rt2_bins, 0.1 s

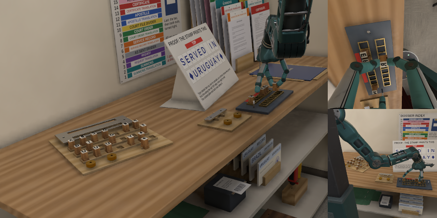R 330 -448 66, -11 -7 -99, -80 60 4, 80, tips 0 -13 152, 17 10 151, -98 57 135. Base. Camera -237 947 519, 59 -74 -34, -80 -60 -8

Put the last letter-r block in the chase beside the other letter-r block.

0 128 128 125 128 128 128 143 128 128 128 128 128 128 128 128 128 128 128 128
